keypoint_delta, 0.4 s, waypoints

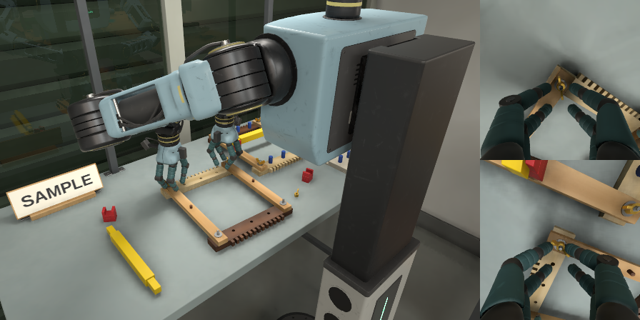R -45 590 1003, -1 100 0, 86 1 -51, 16, tips 21 -18 130, 19 15 129, -19 20 131, -19 -20 131. L -194 591 880, 0 100 0, 35 0 94, 25, tips 19 21 131, 19 -20 131, -19 -20 132, -19 20 131. Base. Camera 641, 0 50 86, 100 -1 0

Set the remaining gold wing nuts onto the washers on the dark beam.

R502473499491500501510500500t498498501i500504502m500498500r500501500 L514474500491500493507500506t500495500i500504500m500504499r500496500 B500500500
